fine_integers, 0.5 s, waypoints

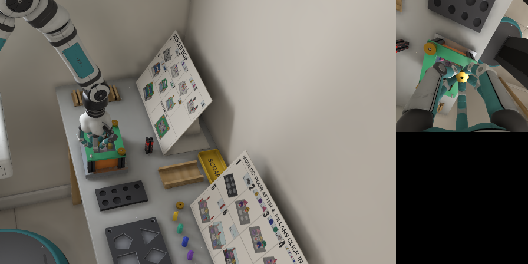R 431 66 142, 0 0 -100, -84 54 0, 22, tips 0 -19 147, 17 -5 147, 11 15 146, -11 15 148, -17 -6 146. Base. Camera 204 -952 1335, 36 60 -72, 92 -36 15
43102,6637,14247,14983,-27601,28,2189,0,-1910,14701,1743,-545,14723,1052,1549,14612,-1134,1526,14762,-1734,-599,14629,0,0,0

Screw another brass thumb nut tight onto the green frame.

41244,5446,12663,19809,-24361,30,741,0,-769,14150,208,-45,13885,444,247,13901,-145,-95,13762,-304,-87,13825,9,3,-1
